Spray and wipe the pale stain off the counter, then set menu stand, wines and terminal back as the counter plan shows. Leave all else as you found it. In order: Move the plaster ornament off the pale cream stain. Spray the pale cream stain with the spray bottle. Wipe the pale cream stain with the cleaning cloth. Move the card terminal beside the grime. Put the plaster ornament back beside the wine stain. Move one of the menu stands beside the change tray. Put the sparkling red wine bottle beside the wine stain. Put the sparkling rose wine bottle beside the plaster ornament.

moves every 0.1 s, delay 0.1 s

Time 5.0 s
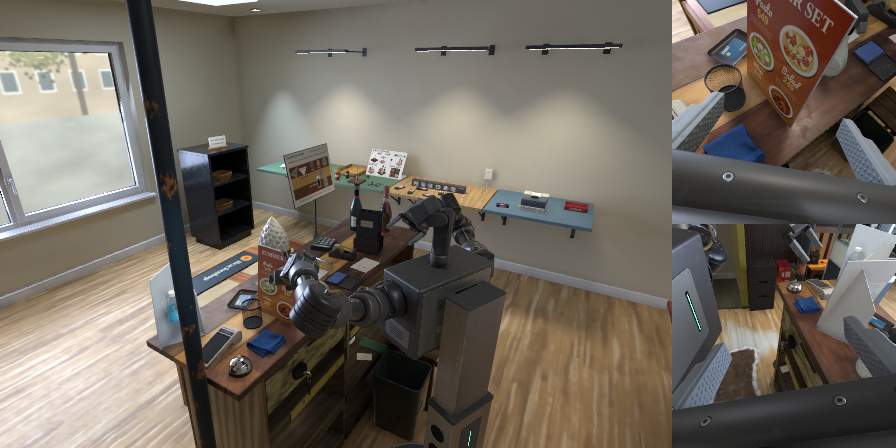C522 R558652613426533441433468567110e643674684 L452674559477560577597508523110e486626446

hold
R500498500 L500498500
R500492500e500492500 L500492500e500492500
R500484500e500484500 L500484500e500484500
R501476500e500477500 L500476500e501477500
R501473500e499474500 L500473499e502476500
R500473500e499474500 L500473500e502476500
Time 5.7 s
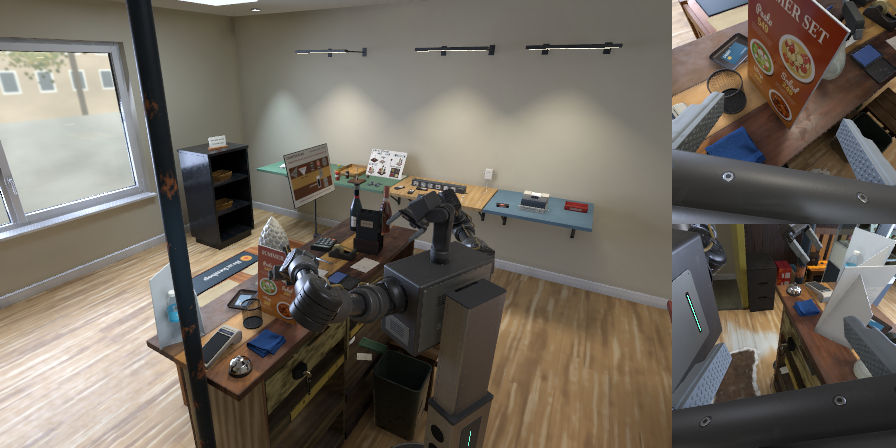C522 R558647614426533441433468567110e643669684 L452669559477560577597508523110e486621446

R500477500e500477500 L500477500e500478500
R500479500e500479500 L500479500e499478500
R500478500e500478500 L500478500e500477500
R500476500e500476500 L501476500e500477500
R500477499e500477500 L501477500e500477500
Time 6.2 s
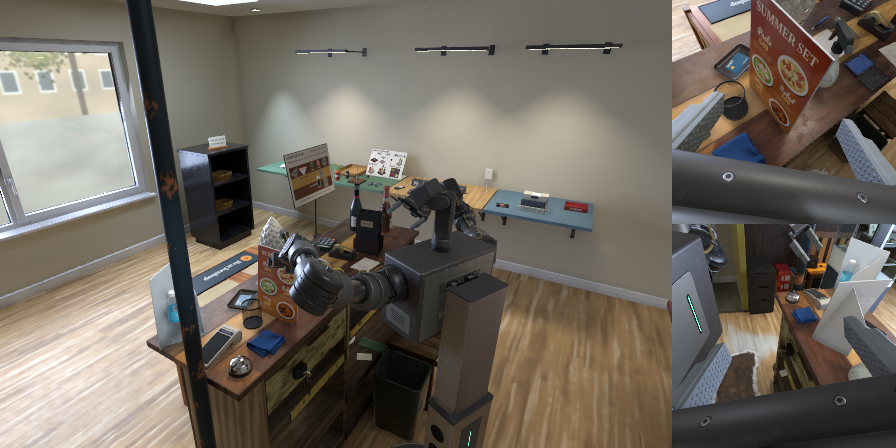C522 R558635614426533441433468567110e642657684 L452657559477560577597508523110e486610446

R500478500e500477500 L501477500e500477500
R500479500e500479500 L500479500e499478500
R500483500e502482500 L500483500e497480500
R500490500 L500490500e497487500
hold
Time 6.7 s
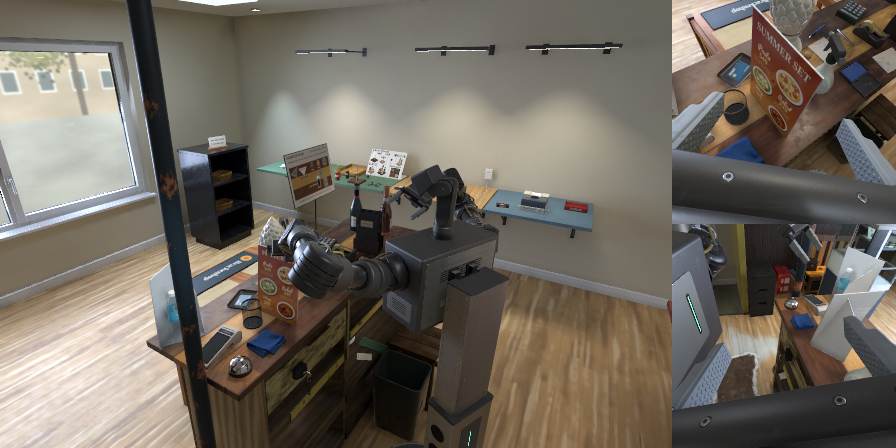C522 R558624613426533441433468567110e643646684 L452646559477560577597508523110e486599446

hold
hold
hold
hold
R499499503499502500500
R497499507499504499500
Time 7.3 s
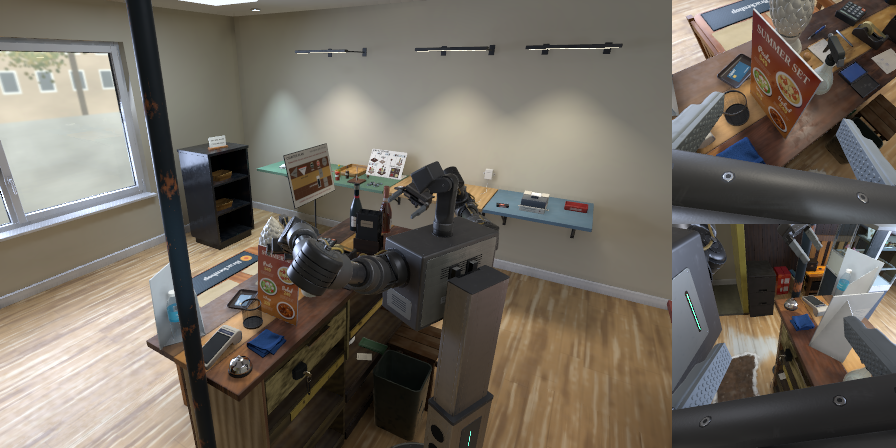C522 R558624614426533441433468567110e643645684 L452645559477560577597508523110e486597446

R495499515498508498500 L500500500
R492499521497512497500
R489499528496516496500
R488499531495519495500
R487499533495520495500
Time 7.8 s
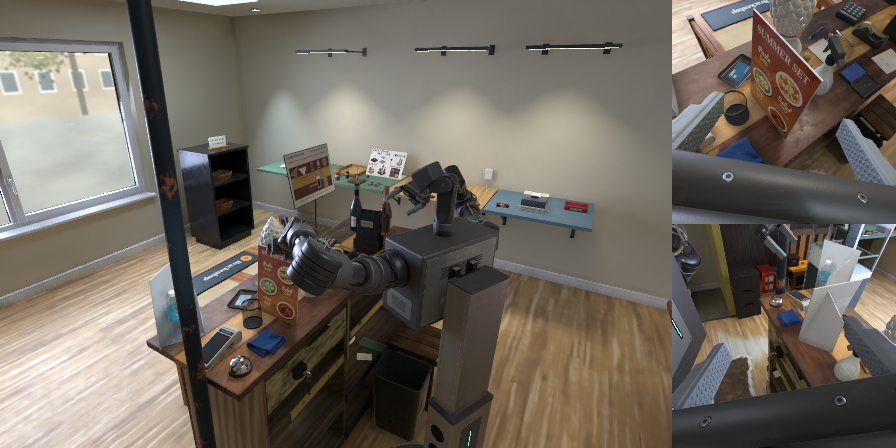C522 R555623621419533452443473577110e645643684 L452645559477560577597508523110e486597446

R487499534495520495500
R487498535495520495500
R488499535495520495500e502478497
R488499535495520495500e505475497
R489499534495520495500e506472496
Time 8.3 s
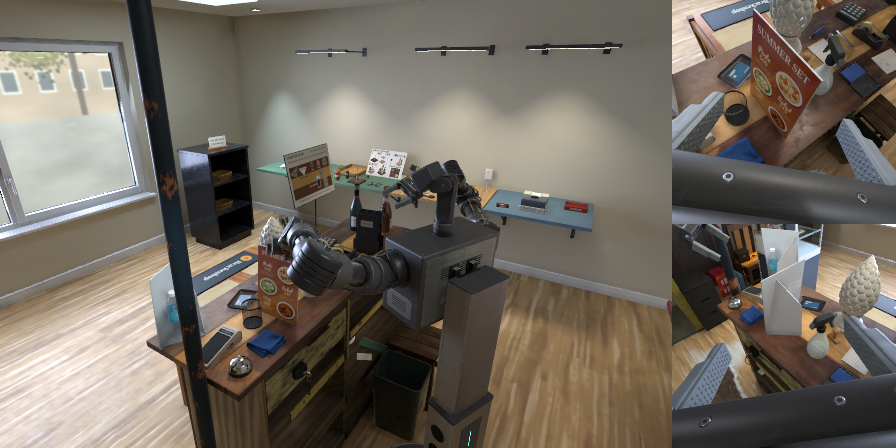C522 R548623638410538477469485594110e646636684 L452645559477560577597508523110e486597446

R489499534495520495500e504470495
R489499534495520495500e504468494
R489499534495520495500e500467493
R490499533495519495500e497469493
R491499530496518495500e495470493
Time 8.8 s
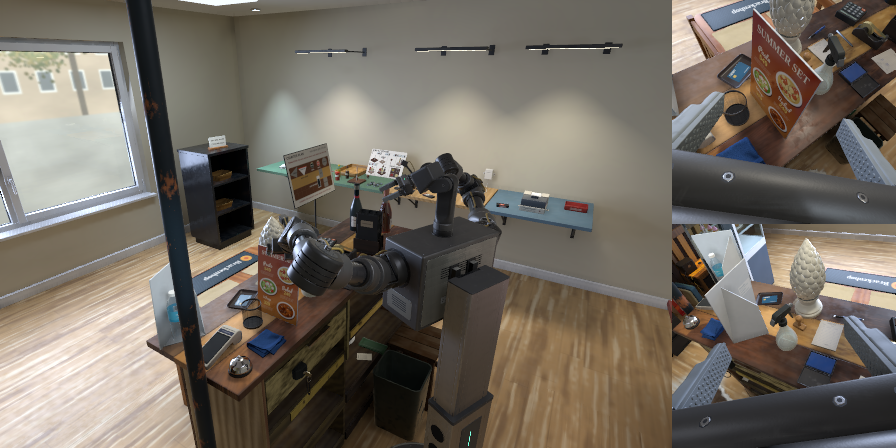C522 R543623654411545503501495600110e648622681 L452645559477560577597508523110e486597446

R493500526496515496500e495473492
R495500518497511497500e497479493
R497499512498508498500e498485495
R499499506e499491497
hold
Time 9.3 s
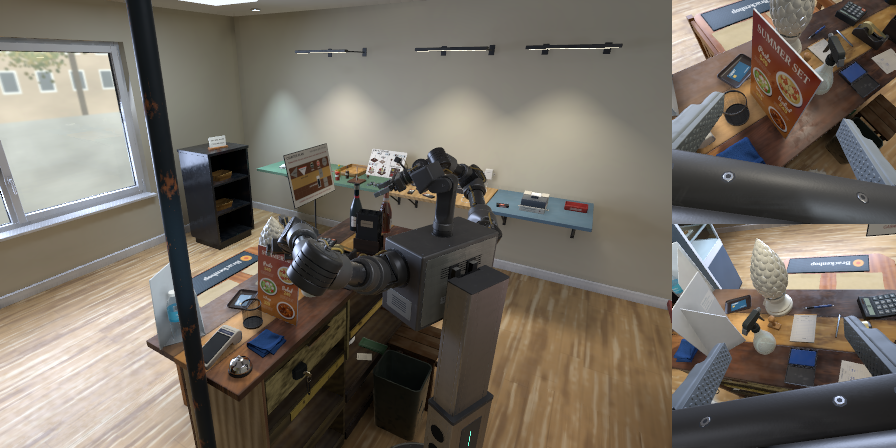C522 R539623666416551520523500597110e646610678 L452645559477560577597508523110e486598446

hold
hold
hold
R500500500 L499500500
L497500500501499498500
L495501499503497496500e495510497
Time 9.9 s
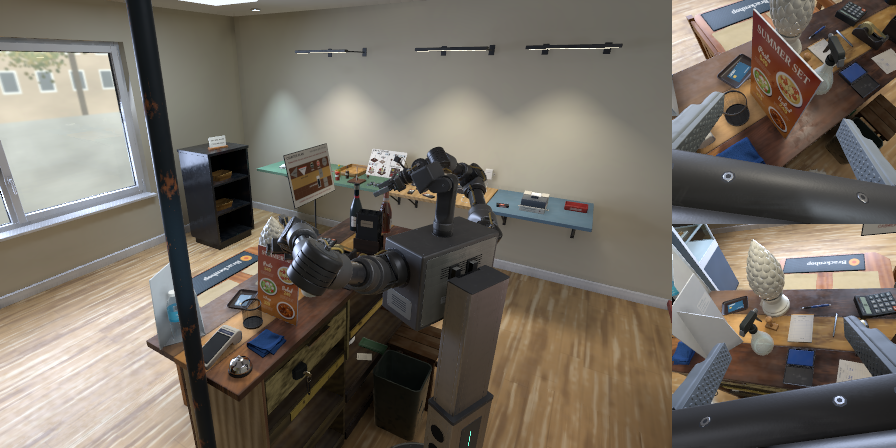C522 R539622666417551521524500597110e646609678 L452645559477560577597508523110e486597446

L492501499505495494500e492518494
L490502500506494493500e489523494
L487504501507493491500e486527495
L486505503508493489500e482532496
L485506506509492486500e478536499
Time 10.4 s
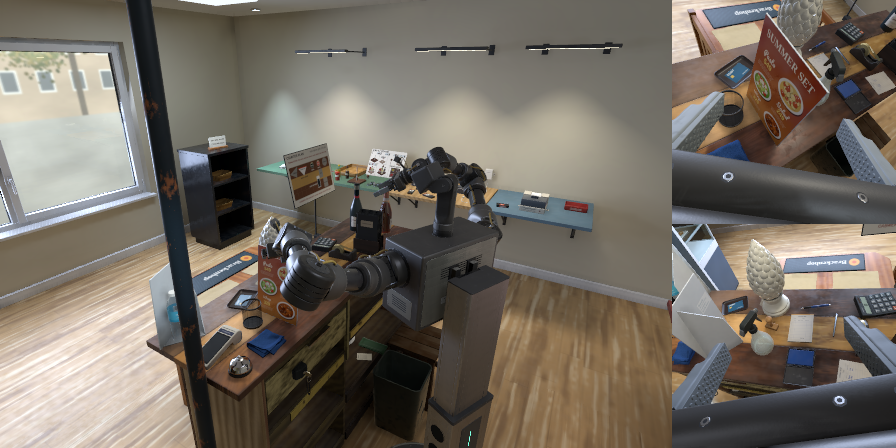C522 R539622666417551521524500597110e646610678 L447646559477555580595494531110e481606443

L485508509509492485500e475539502
L486510513509492483500e473540506
L487511518509493482500e470541512
L489512524508493481500e466541519
L491511529506494481500e464537525
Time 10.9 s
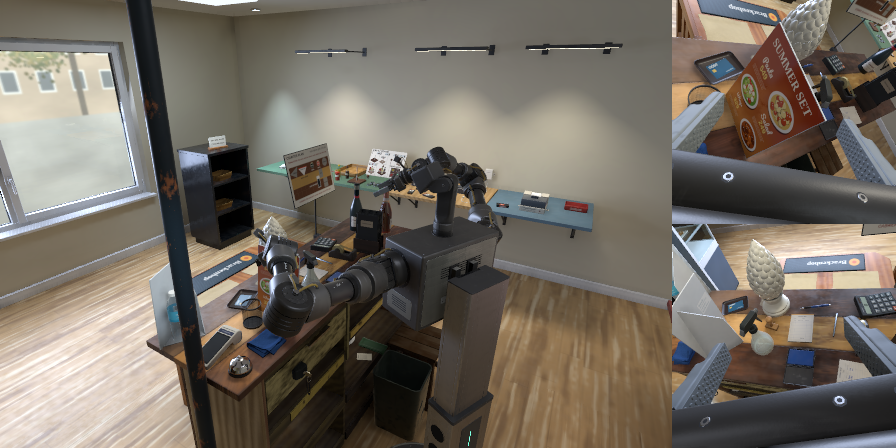C522 R539622666417551521524500597110e646609678 L440651565481548586584463539110e469625445

L494510534505495482500e463533534
L497508539503497483500e463525539
L501504542501498484500e463517544
L504502544499498485500
L506497544497497488500
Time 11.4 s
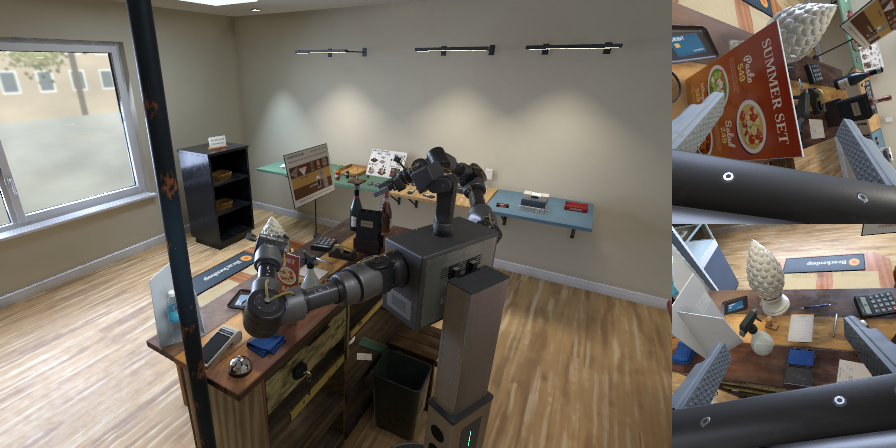C522 R539622666417551521524500597110e646609678 L438655583490547588566438541110e451639461

Re499500500 L508494544496497490500e472490553
L508490542495497493500e478479553
L507486539494495495500e483469551
L507482536493494498500e488462552
L505480529493493501500e495459545
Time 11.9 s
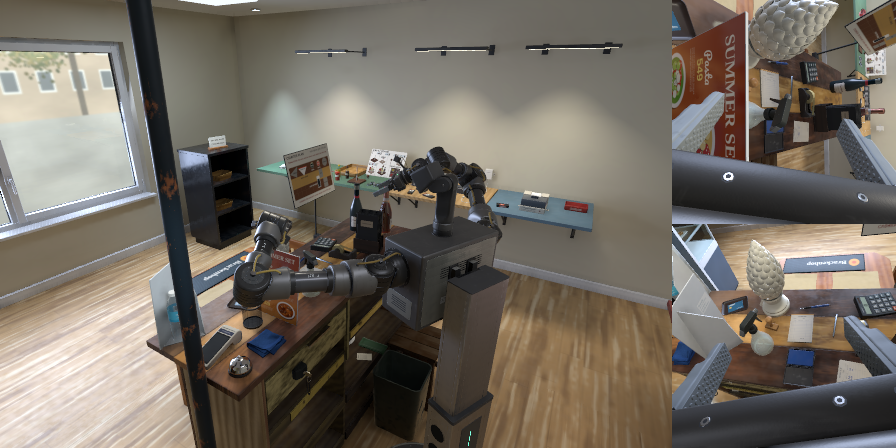C522 R539622666417551521524500597110e646609678 L441651604492555583554433550110e438633486

L502476524493492503500e500456541
L499475518494490504500e505455535
L497472514495489506500e509454530
L494470510496488507500e513454525
L494471506497489507500e516457519
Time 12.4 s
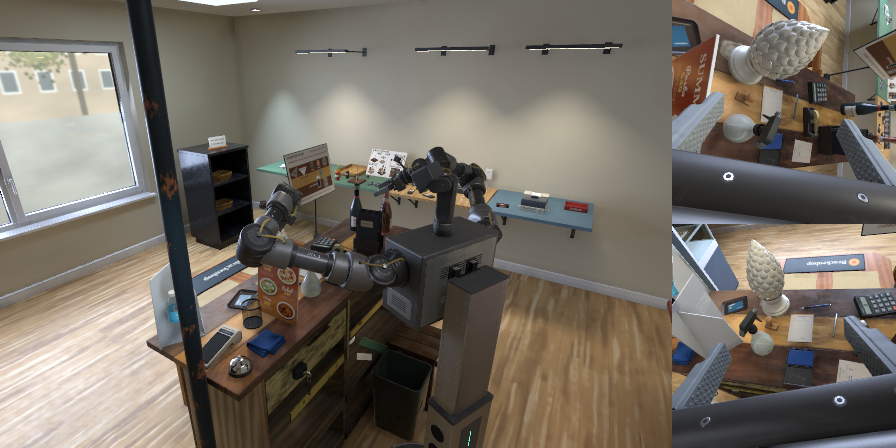C522 R539622666417551521524500597110e646609678 L441639614477562574549442565110e439613505

L493471503498489507500e517461515
L493472500498489507500e517465511
L493474498499490506500e516470509
L494478497500492505500e514476506
L495482497500494504500e512481503
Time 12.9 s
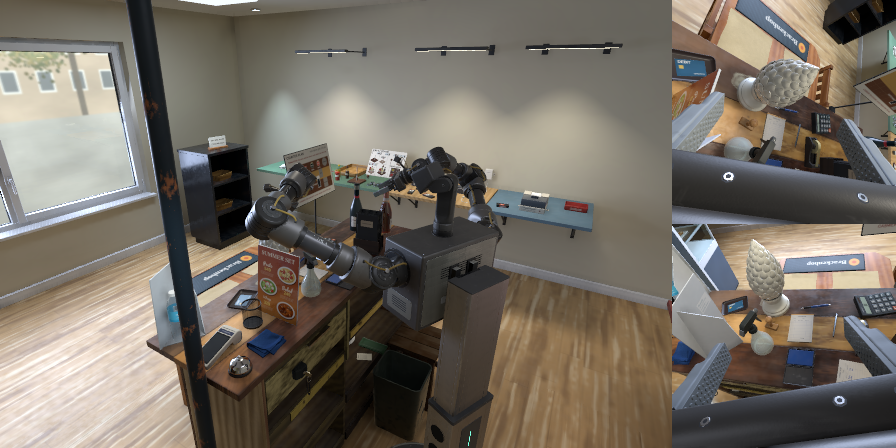C522 R539622666417551521524500597110e646610678 L437625614457561567543449574110e446594512

L497488497500495503500
L498493499
L499498500500499501500
hold
hold
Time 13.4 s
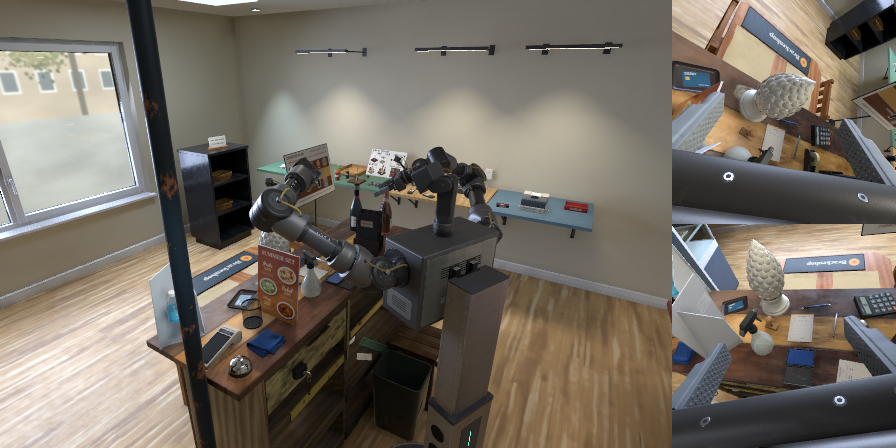C522 R539622666417551521524500597110e646610678 L436621614451559564540450577110e450589513

L500500499
hold
hold
R500500500
L501499500
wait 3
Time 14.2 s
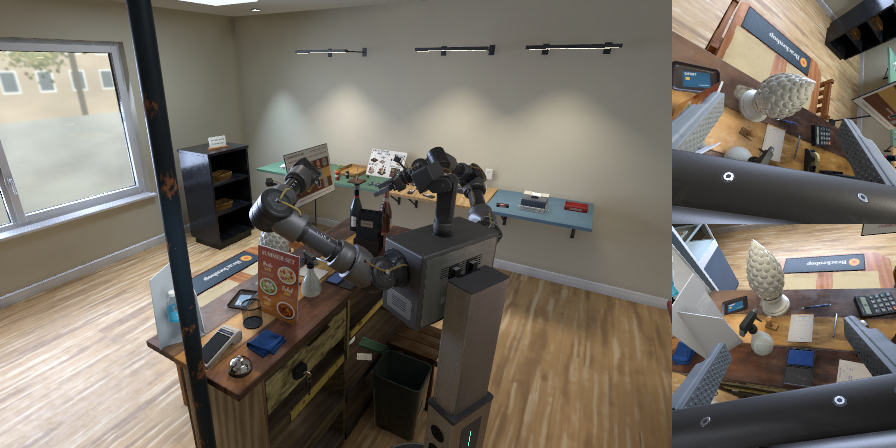C522 R539622666417551521524500597110e646610678 L436621614452559564541450577110e450589513

L504500499500501501500
L508500499499503502500e504494496
L516500497497507504500e508490493
L524499496495510505500e509489492
L532499495494514507500e507492494
L536499495493515508500e506492495
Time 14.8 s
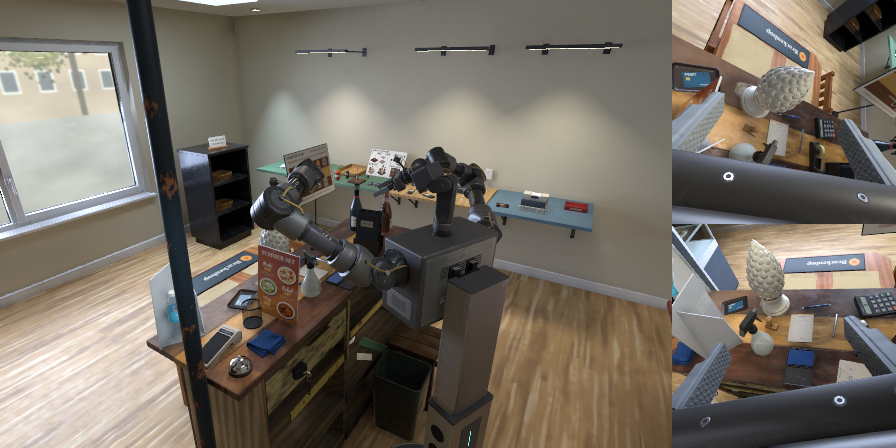C522 R539623666417551521524500597110e646610678 L442621613454559566549455575110e452586511

L538500494493516508500e506492496
L539501494492517508500e508491497
L539501494492517508500
L539500494492517509500
L539500494493516509500
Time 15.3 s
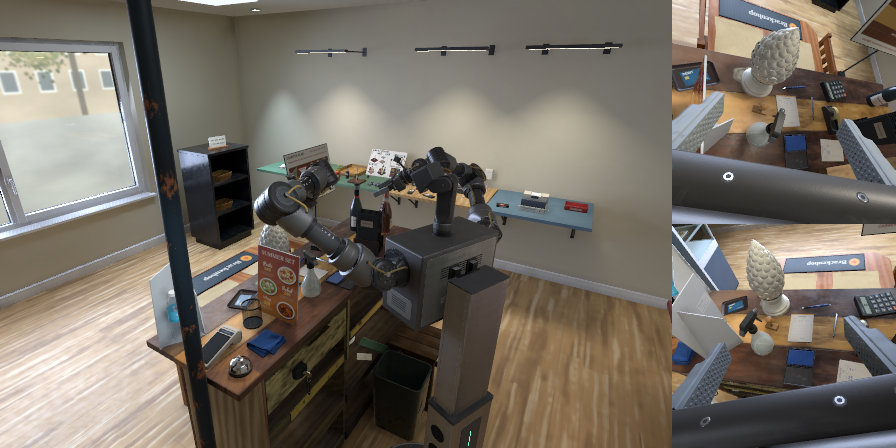C522 R539623666417551521524500597110e646610678 L460621610464562569573472563110e456582509

L539500494493516508500
L538500494492517508500
L537500494492517508500
L533500494493515507500
L529501495494512506500
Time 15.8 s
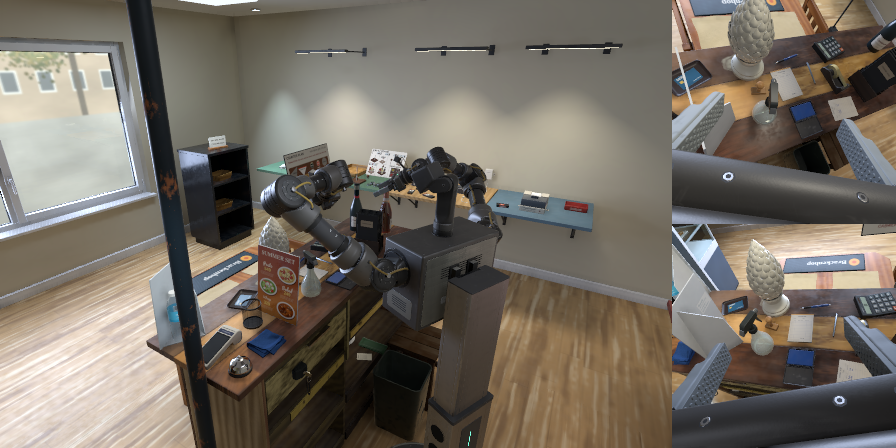C522 R539622666417551521524500597110e646610678 L479621607474566570590491542110e460577510

L521501496496509504500
L514500498497506503500
L507500499
hold
hold
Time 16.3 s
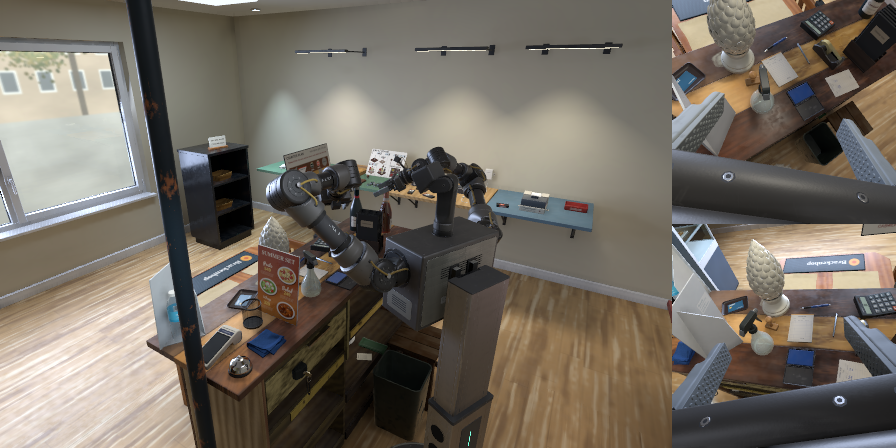C522 R539622666417551521524500597110e646610678 L488621606478569569595501530110e464573511

hold
hold
hold
B495500505
B486500513
B475499524
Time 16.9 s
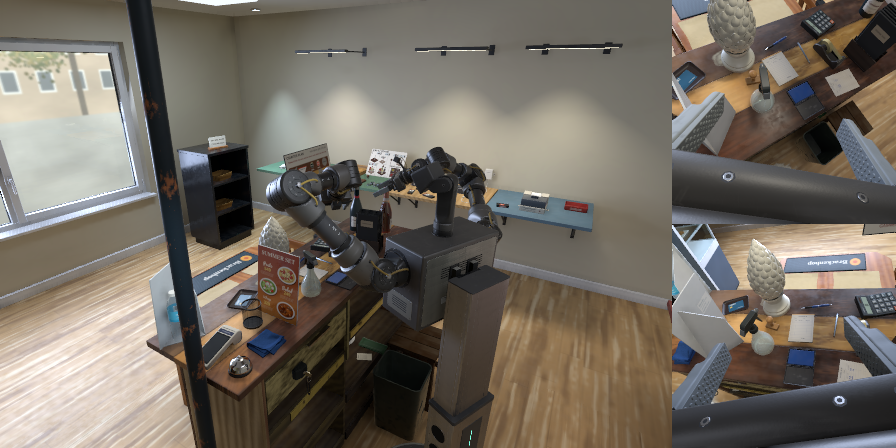C522 R538623666417551520524500597110e646610678 L488621605478570568595500531110e464573510

L502498493 B465499533
R502496492 B455498541
R502497493 B448498548
L502498496 B441497555
R501500500 B435497559
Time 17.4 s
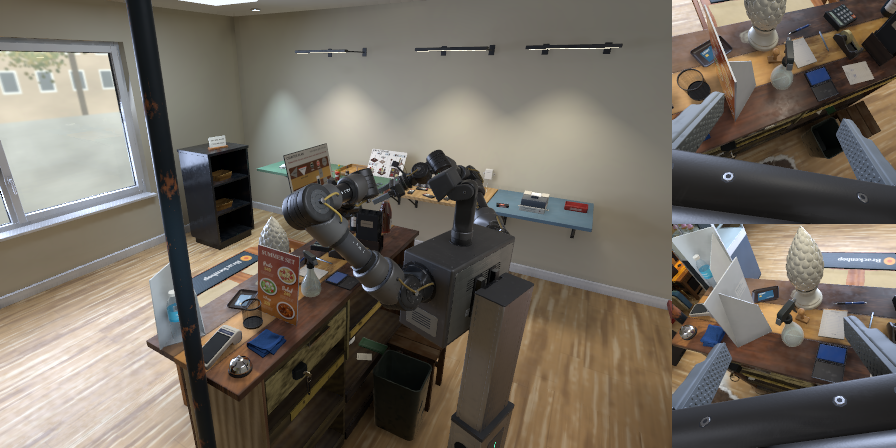C522 R534622639415551508510500600110e640610668 L493621571469569565590500544110e480573479

B431496563
B430496565
B429496566
B430496563
L501500501 B434496561
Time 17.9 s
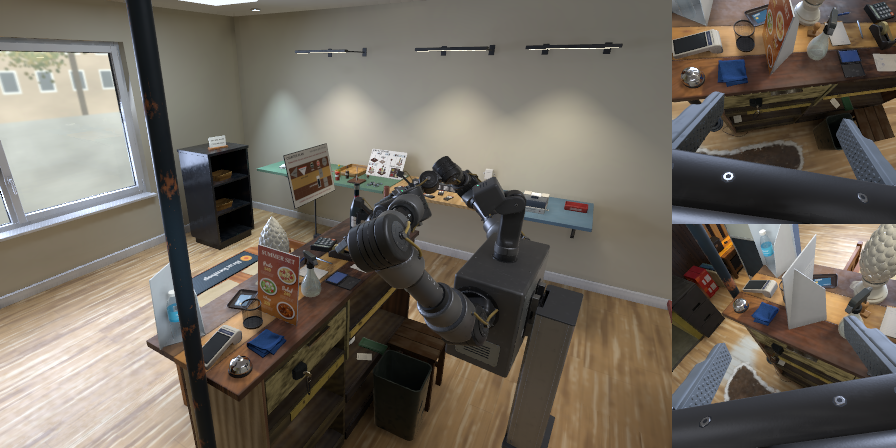C522 R536622595415551488487500599110e632609648 L512621520455569556578500563110e520574428

B438496557
B444497550
B453498541
B461498535
B471499527
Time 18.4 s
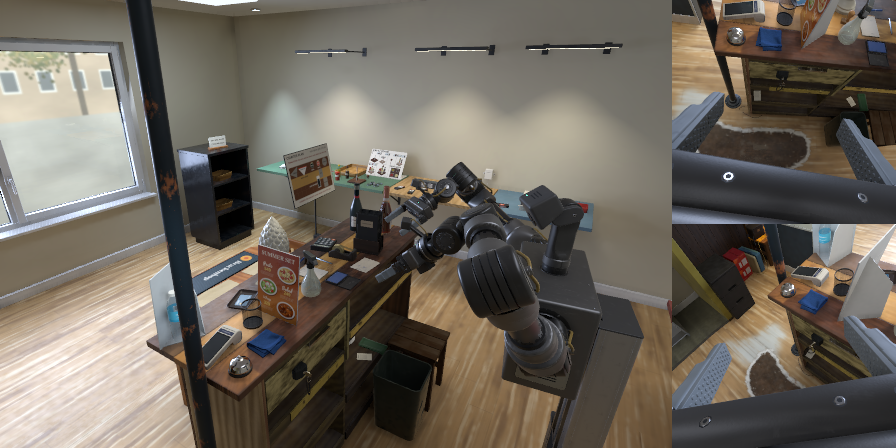C522 R546622561418551473468500595110e629609630 L536621482445569546564500577110e563574392

R497502503 L497501503 B481499517
R497502504 L496501504
R497502504 B502499501
B511499498
B519499497
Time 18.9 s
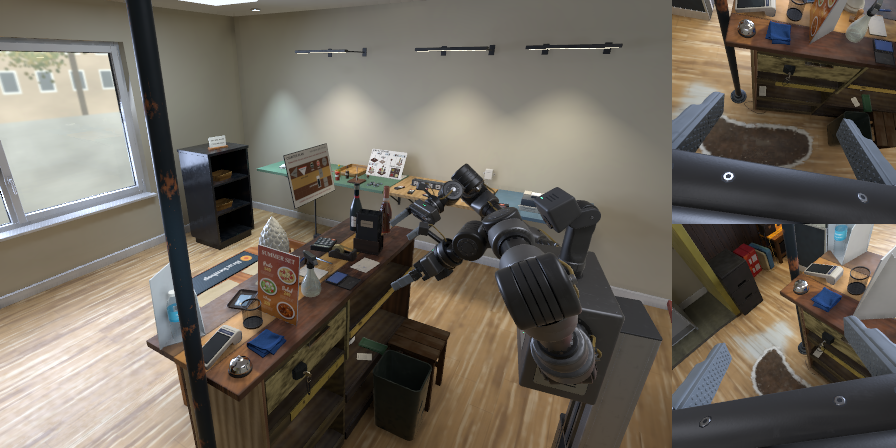C522 R549622555420551470465500594110e629610626 L542621476443569544561500579110e575573385

B528499496
R497501500500500500500 B536499496
B544500495
B550500492
B556499488
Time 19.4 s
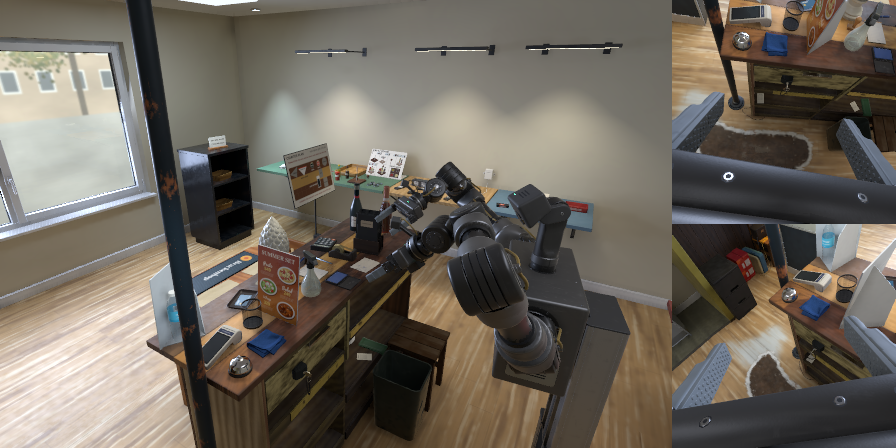C522 R534622565419551472467500594110e619610633 L525621486444569546563500577110e558573393

B561499485
B566499486
B569499485
B573499483
B573499483
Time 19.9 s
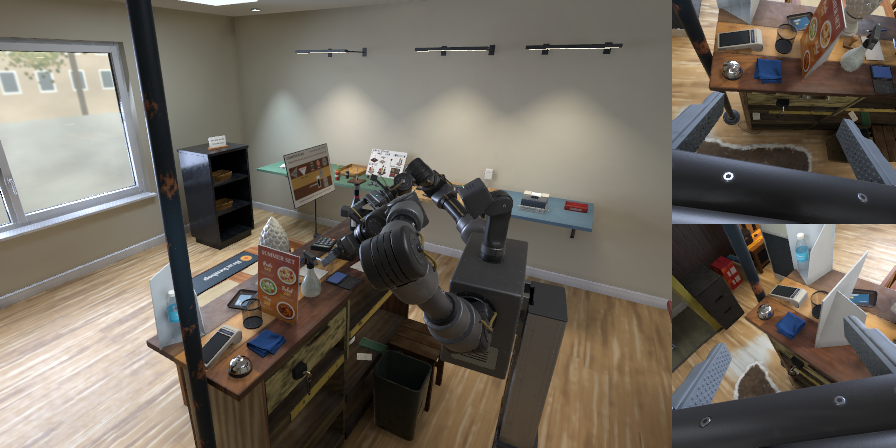C522 R508622585417551477473500596110e597610647 L494621507447569549568500573110e524573411

B573499483
B573499482
B571499483
B568499483
L502500500 B565499484
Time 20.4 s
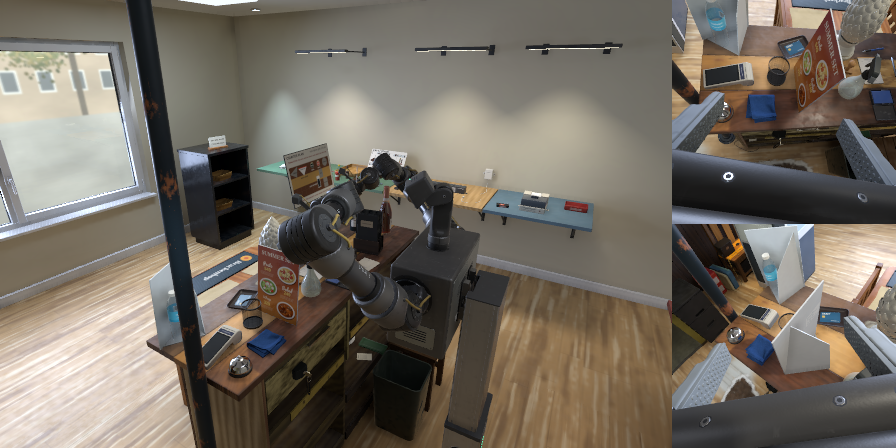C522 R479623610416551482479500598110e573610666 L461621533450570552572500569110e484573435

B560499485
B555499487
B549499489
B542500491
B534500493
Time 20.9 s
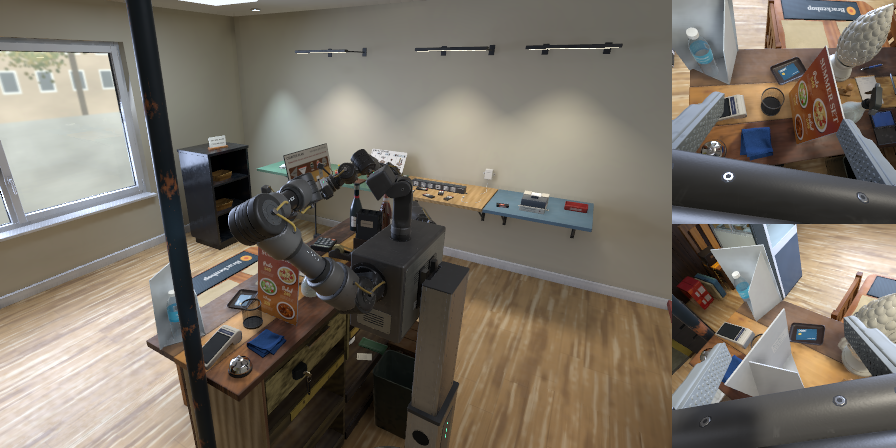C522 R459623631415551486484500599110e554610683 L436622555453570554576500565110e454573457

B526500494
B517500495
B509500497
hold
hold
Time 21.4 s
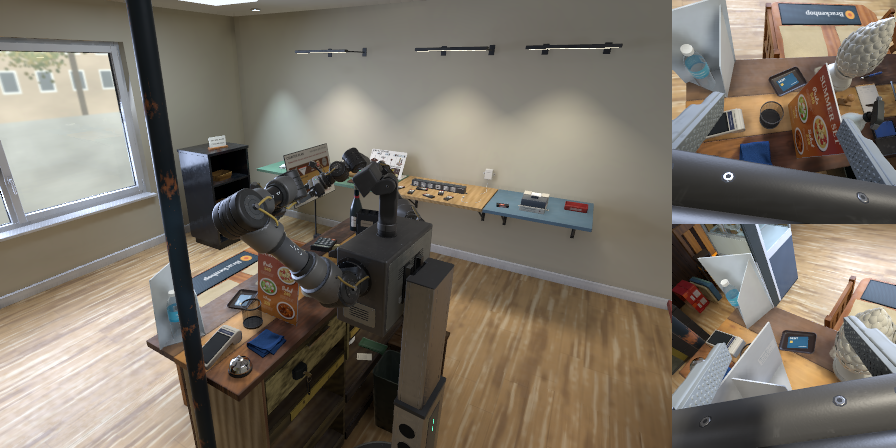C522 R451623638415551487485500599110e546610689 L428622563454570555577500564110e442573465

hold
hold
hold
hold
R500500500
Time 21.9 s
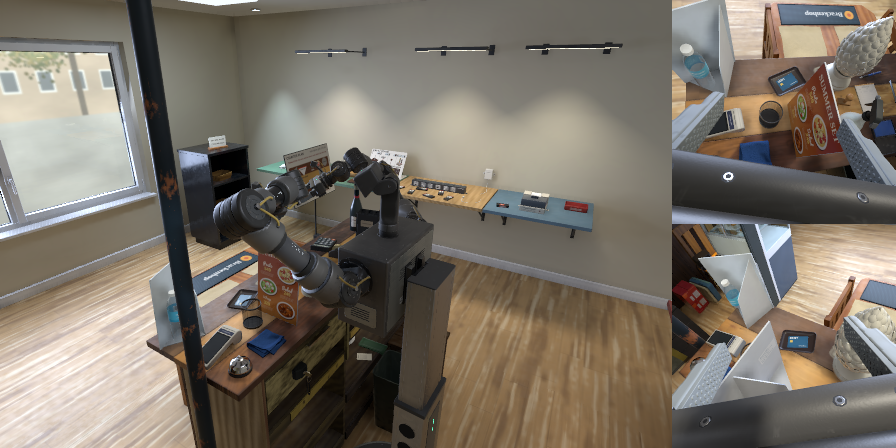C522 R452623638415551488486500599110e547610689 L429621562454569555577500564110e442573466

hold
hold
hold
R500501501
R498504504
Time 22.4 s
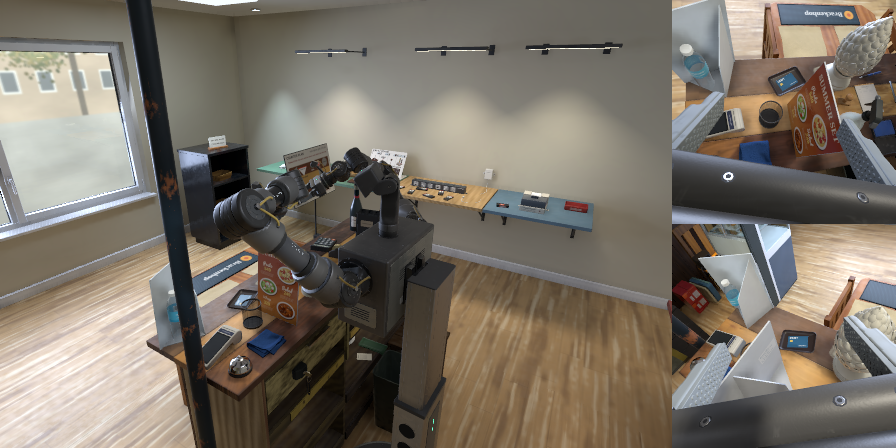C522 R453622638415551488486500599110e547610689 L429621562454569555577500564110e442573466

R497510507
R494518513500499501500
R492526519499499502500
R490535526499498503500
R488541531499498503500
